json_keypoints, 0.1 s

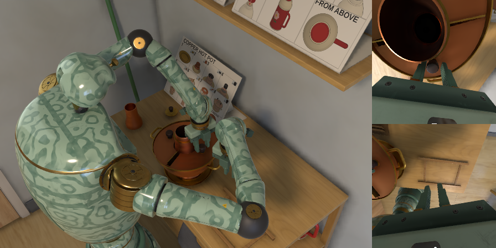R 403 -229 248, 1 0 -100, 34 -94 0, 19. L 431 -28 181, 0 -1 -100, 100 -8 0, 35. Base. Camera -120 -834 1309, 36 60 -72, 81 -58 -7
{"right": {"points": [401.4, -229.7, 368.2, 396.6, -211.0, 248.2, 409.7, -247.3, 248.3]}, "left": {"points": [430.9, -26.8, 301.1, 458.9, -30.6, 181.2, 403.7, -26.0, 181.0]}, "base": [0.0, 0.0, 0.000]}

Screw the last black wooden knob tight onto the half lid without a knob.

{"right": {"points": [401.2, -229.6, 368.3, 396.4, -211.0, 248.3, 409.5, -247.3, 248.3]}, "left": {"points": [430.5, -26.5, 300.6, 455.4, -30.1, 180.7, 406.3, -26.0, 180.5]}, "base": [0.1, -0.2, 0.000]}
